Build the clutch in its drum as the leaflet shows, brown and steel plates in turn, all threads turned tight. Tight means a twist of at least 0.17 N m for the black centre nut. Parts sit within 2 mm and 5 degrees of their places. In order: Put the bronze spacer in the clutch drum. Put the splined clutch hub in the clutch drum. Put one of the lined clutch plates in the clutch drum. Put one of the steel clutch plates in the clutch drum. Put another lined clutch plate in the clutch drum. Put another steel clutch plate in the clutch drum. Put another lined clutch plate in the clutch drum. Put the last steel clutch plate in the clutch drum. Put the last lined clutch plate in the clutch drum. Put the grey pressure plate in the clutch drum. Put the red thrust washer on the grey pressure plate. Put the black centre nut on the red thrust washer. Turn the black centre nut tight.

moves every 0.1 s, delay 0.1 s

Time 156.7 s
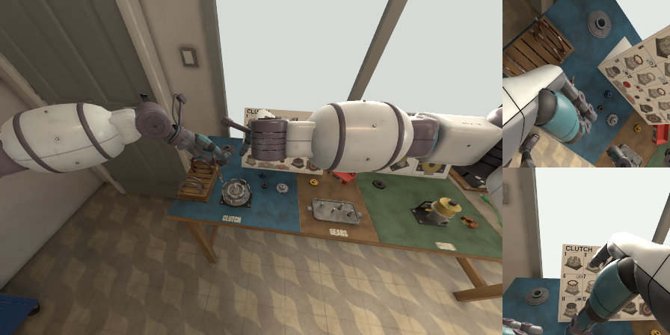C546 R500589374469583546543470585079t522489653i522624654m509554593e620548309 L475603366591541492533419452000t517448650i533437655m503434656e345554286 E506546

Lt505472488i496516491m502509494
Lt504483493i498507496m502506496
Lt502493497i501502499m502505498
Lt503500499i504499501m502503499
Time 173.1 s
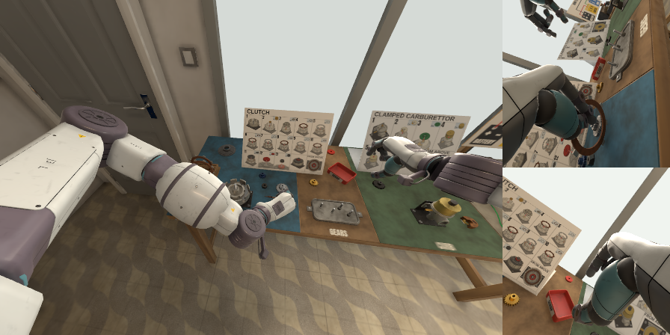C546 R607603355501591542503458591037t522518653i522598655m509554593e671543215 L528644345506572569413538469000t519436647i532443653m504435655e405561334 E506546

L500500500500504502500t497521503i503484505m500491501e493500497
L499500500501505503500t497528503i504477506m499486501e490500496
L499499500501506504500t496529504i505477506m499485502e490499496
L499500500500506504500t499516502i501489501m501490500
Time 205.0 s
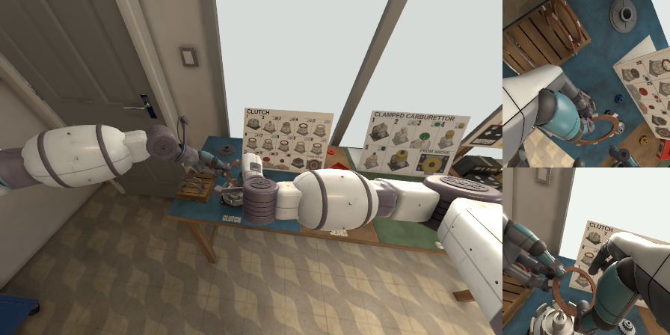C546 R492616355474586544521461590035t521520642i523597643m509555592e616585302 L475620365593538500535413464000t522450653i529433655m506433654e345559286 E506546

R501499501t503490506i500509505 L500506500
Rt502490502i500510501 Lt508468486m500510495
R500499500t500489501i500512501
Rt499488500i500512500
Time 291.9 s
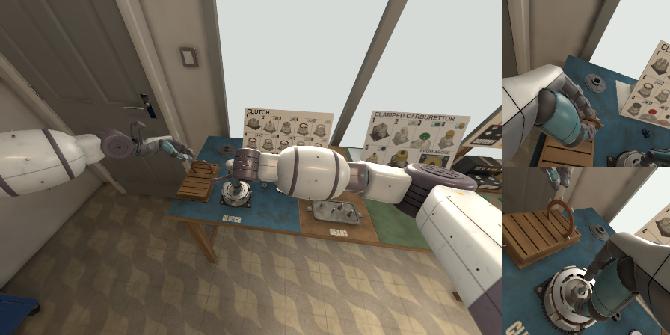C546 R484638359499600501472499596022t522528654i523587654m508555593e606583309 L432618383576565497515479403012t522458653i530426655m505425655e334550266 E506546

L482497513515512503500e500499500
L483500512514512503500e500501500
L489512510512510503500
L497527506509508502500
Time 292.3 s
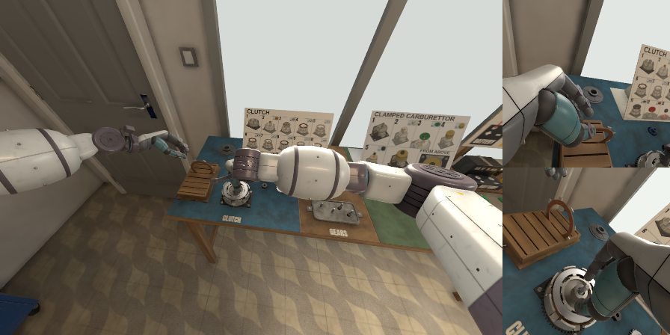C546 R484638359499600501472499596022t522528654i523587654m508555593e606583309 L425618388572569498498499400012t522458653i530426655m505425655e334551266 E506546

L503530503505504501500
L504523500
L503512499
hold
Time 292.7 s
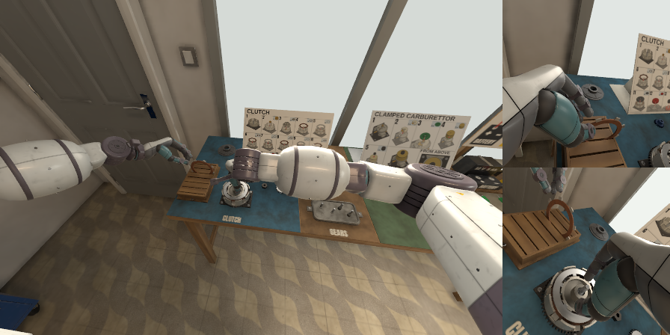C546 R484638358499600501472499596022t522528654i523587654m508555593e606583309 L426629389571571498493505400012t522458653i530426655m505425655e336556268 E506546

hold
L500500500
hold
R500503501
R500505501
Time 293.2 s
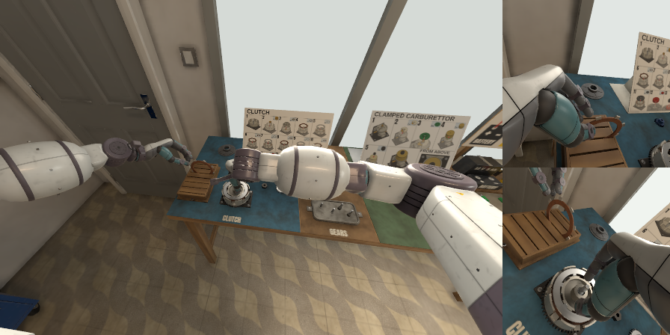C546 R484638359499600501472499596022t522528654i523587654m508555593e606583309 L426629389571571499493505400012t522458653i530426655m505425655e336557269 E506546

R500506501
R500505501
R500504501
R500504500
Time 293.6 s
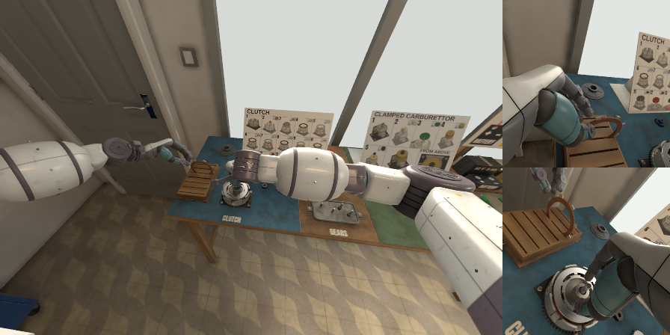C546 R484640359499600501472499596022t522528654i523587654m508555593e606584309 L426629389571571499493505400012t522458653i530426655m505425655e336557269 E506546

R500503500
R500503500
R500502500
R500503500
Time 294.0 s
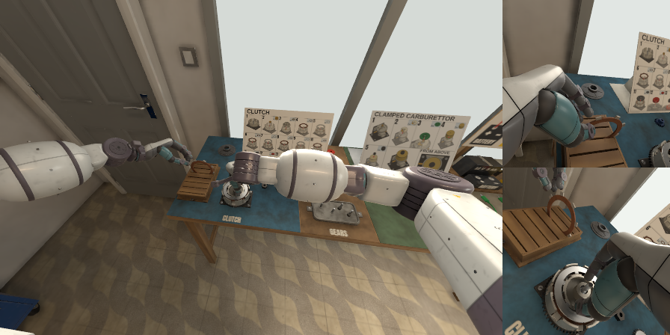C546 R484641359499600501472499596022t522528654i523587654m508555593e606585309 L426629389571571499493505400012t522458653i530426655m505425655e336557269 E506546

R500500500
hold
Rt500500499
hold
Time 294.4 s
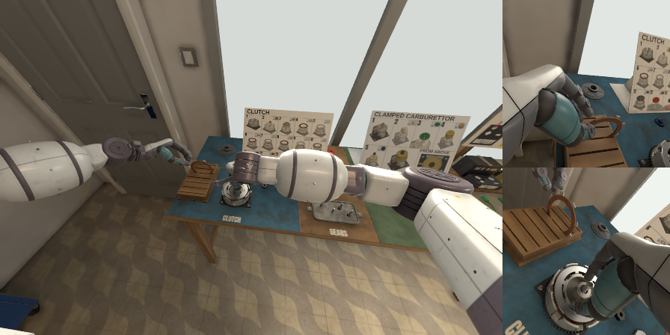C546 R484641359499600501472499596022t522529654i523587654m508555593e606585309 L426629389571571499493505400012t522458653i530426655m505425655e336557269 E506546

hold
hold
Rt500495500i499505500
Rt500493500i499506500
hold
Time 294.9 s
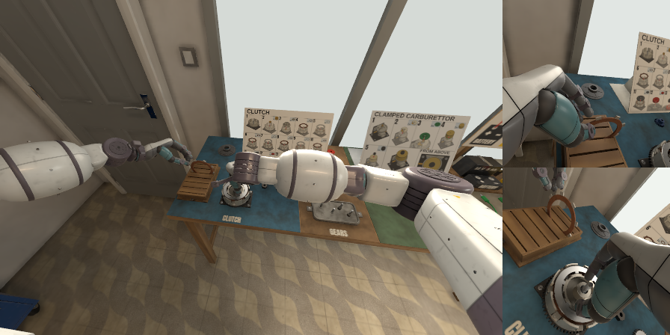C546 R484642359499600501472499596025t522526653i522590654m508555593e606585309 L426629389571571499493505400012t522458653i530426655m505425655e336557269 E506546

hold
Rt500499501
R500500500500500499500
R500500500500503499500
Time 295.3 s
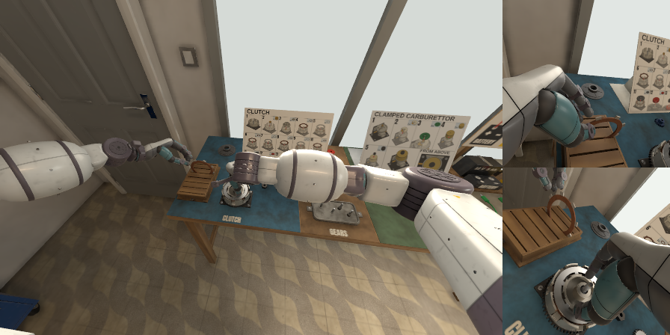C546 R484641359499600501472499596031t521522653i522593654m508555593e606585309 L426629389571571499493505400012t522458653i530426655m505425655e336557269 E506546

R499500500500505500500
R499500499500507500500
R500500499500507500500
R500500500500508500500
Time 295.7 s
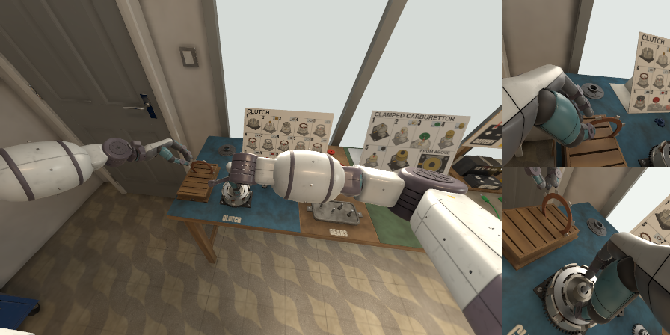C546 R483641359500600501479499598031t521523654i522593654m508555593e604586309 L426629389571571499493505400012t522458653i530426655m505425655e336557269 E506546

R500500500500508500500
R500500500500507500500
R500500500500507499500
R500500500500507499500
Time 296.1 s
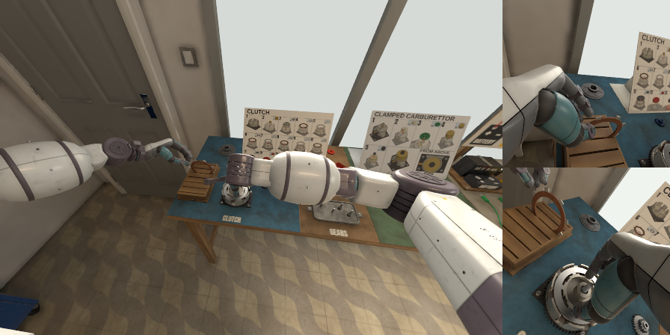C546 R484641359499600501490499599031t521522654i522593654m508555593e602588309 L426629389571571499493505400012t522458653i530426655m505425655e336557269 E506546

R499500500501507500500
R500501500501507500500e493501503
R500501499500508499500
R500500500500508499500
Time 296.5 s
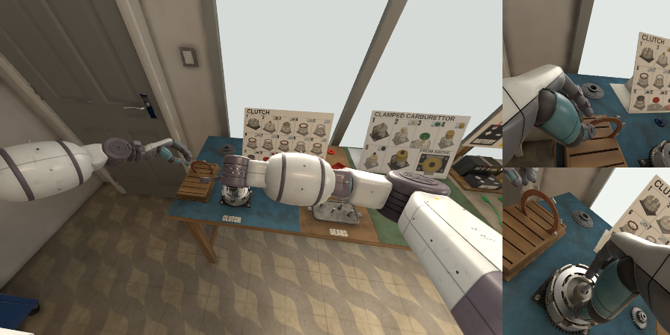C546 R484641359500600502500498600031t521522654i522593654m508555593e599590310 L426629389571571499493505400012t522458653i530426655m505425655e336557269 E506546

R500500500500507500500i499501500
R500501500500507500500
R500501500500507500500
R500501500500508499500
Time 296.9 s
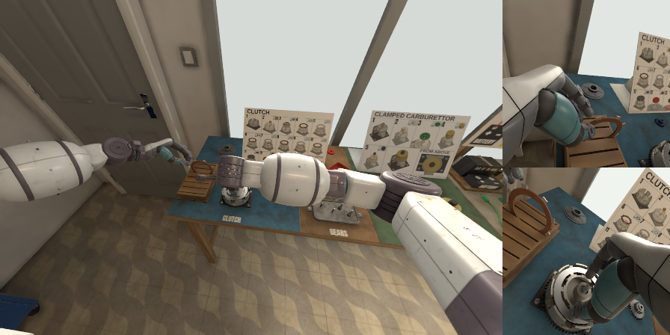C546 R484641359500600501511499599031t521522654i522594654m508555593e596591311 L426629389571571499493505400012t522458653i530426655m505425655e336557269 E506546

R500500500500508499500
R499500500500507500500
R500501500500507500500t500500499
R501501500500507500500
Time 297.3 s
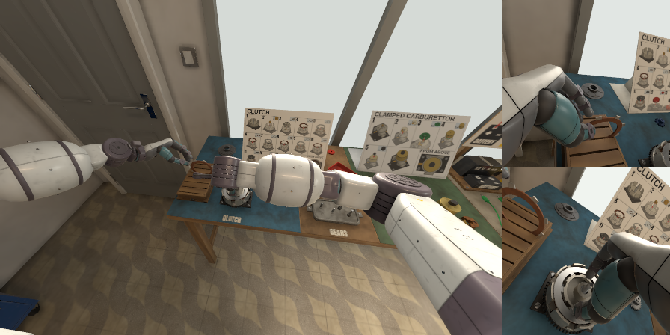C546 R484641359500600501521499598031t521522654i521594654m508555593e592593311 L426629389571571499493505400012t522458653i530426655m505425655e336557269 E506546

R500500499500508500500e492501502
R500500499499508499500
R499501500499507499500t500500501i500500501
R500501500500507500500
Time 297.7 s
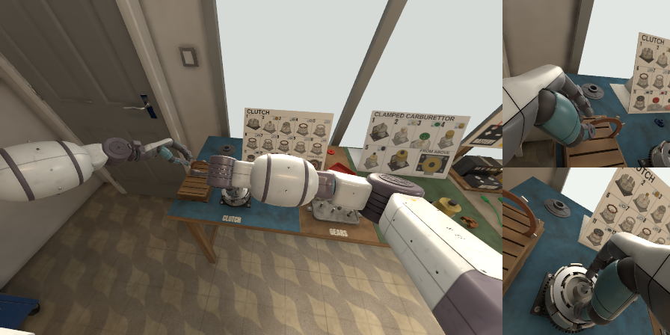C546 R484641359500600501532499595031t521523653i521594654m508555593e589594312 L426629389571571499493505400012t522458653i530426655m505425655e336557269 E506546

R500501500500507500500
R500501500500507500500i500500499
R500501500500506499500t501499500
hold
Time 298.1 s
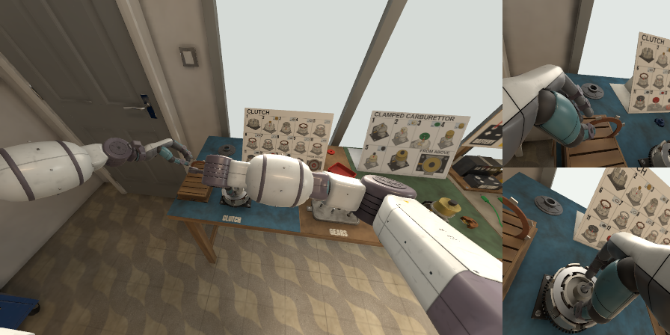C546 R484641359500600501541499591031t521523654i522594655m508555593e586596312 L426629389571571499493505400012t522458653i530426655m505425655e336557269 E506546

Ri499499500
hold
Rt500502500i500498501
Rt500504499i500498500
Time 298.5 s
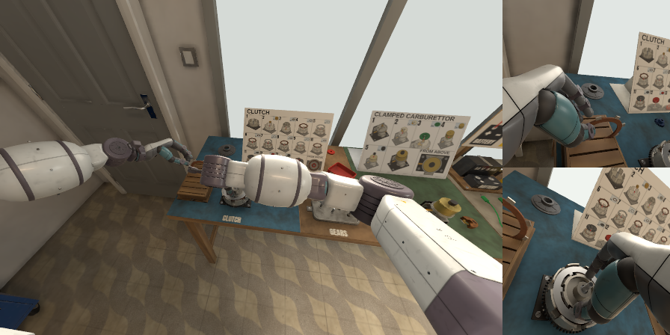C546 R484641359501600501542498591031t521522653i521594654m508555593e585597312 L426629389571571499493505400012t522458653i530426655m505425655e336557269 E506546

Rt500510499i501492499m500500497
R500501500t501514498i502486498m500499496
R500497500t501511498i501489498m500500496
R500490500500498501500t500493501i499505501m500500503
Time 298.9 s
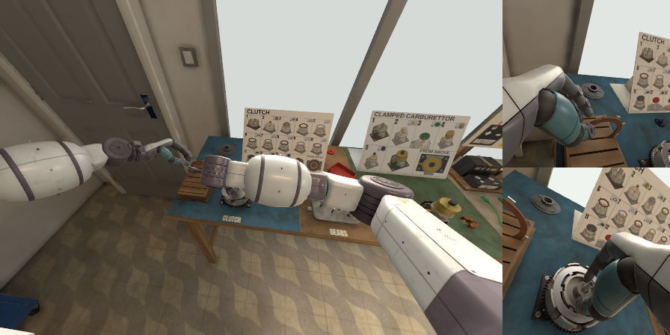C546 R484642359501600501542498591014t522534652i523583653m508554590e585597312 L426629389571571499493505400012t522458653i530426655m505425655e336557269 E506546

R500483501500496501500t499488502m500500503
R500487500500496500500t499490501
R500494500m500500501
hold
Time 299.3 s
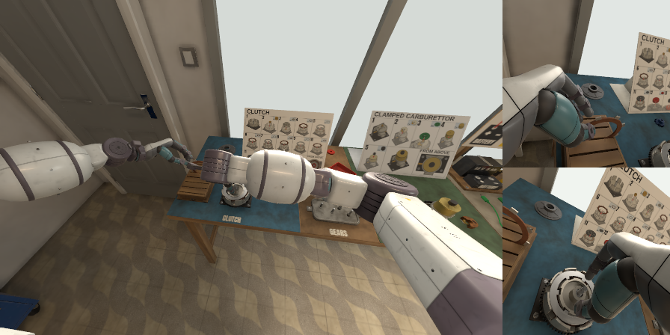C546 R484636359501600502539498592027t521524653i522591655m508554592e586594313 L426629389571571499493505400012t522458653i530426655m505425655e336557269 E506546

Rt500503500i500499500
R500500500500487500500i500498500
R500500500500470500500t501506499i501494499m500500499e532484496
R501500500500458500500t500501500i500498500m500501500
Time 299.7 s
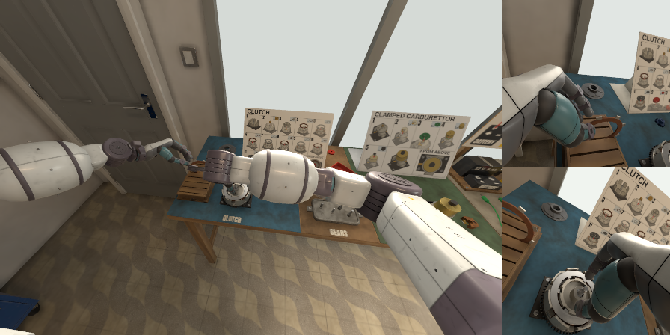C546 R484636359501600501527498596024t521527653i522590655m508554593e588594313 L426629389571571499493505400012t522458653i530426655m505425655e336557269 E506546

R501499500500455500500t500502500i500497500e545476491
R500499500499454500500t500497501i500501501m500500501
R500499500499454501500t500499500i500501500e537474490
R500500500499455501500t500500501i500501500
